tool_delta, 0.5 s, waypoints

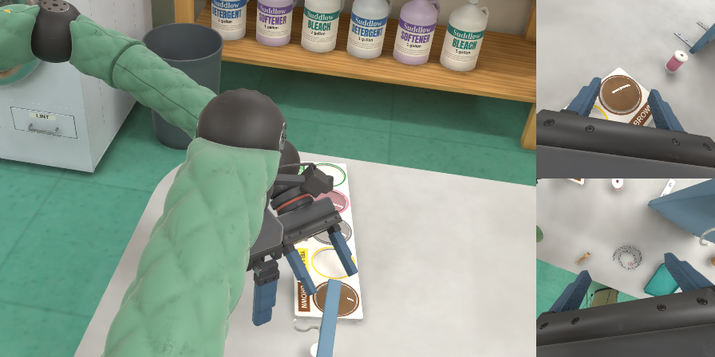R -6 600 551, 0 100 0, 51 0 -86, 110. L 142 810 754, 46 54 -70, -84 0 -55, 71. Camera 852, 3 63 78, 100 -5 0

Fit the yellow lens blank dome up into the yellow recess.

R500500500500500500500 L405536348500500500500
